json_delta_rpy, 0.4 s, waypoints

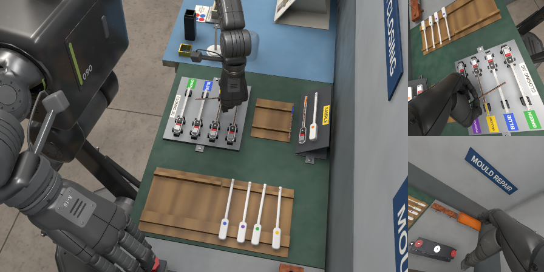R 311 -383 494, 0 0 -100, 100 0 0, 96, tips 15 -12 123, 21 106 124, 4 106 125, -13 107 122, -28 104 102. L 253 295 53, -27 44 -86, -39 76 52, 0, tips 18 -38 107, 19 -52 108, 7 -44 69, -10 -41 62, -22 -40 56. Base. Camera 532 -590 1102, -22 56 -80, 93 35 0

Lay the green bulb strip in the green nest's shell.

{"right": {"position": {"x": -1.1, "y": 0.5, "z": 0.5}, "rotation": {"roll": -0.1, "pitch": -0.1, "yaw": 0.0}}, "left": {"position": {"x": -66.3, "y": -0.8, "z": -8.6}, "rotation": {"roll": -10.4, "pitch": -4.8, "yaw": 38.4}, "thumb": {"thumb_x": 0.0, "thumb_y": -3.0, "thumb_z": -2.0}, "index": {"index_x": 0.6, "index_y": 2.0, "index_z": -1.4}, "middle": {"middle_x": 0.0, "middle_y": 0.0, "middle_z": -0.6}, "ring": {"ring_x": -0.1, "ring_y": 0.6, "ring_z": 0.6}, "little": {"little_x": 0.3, "little_y": 0.0, "little_z": -0.1}}, "base": {"forward": -0.7, "left": 0.3, "turn_left": 0.0}}
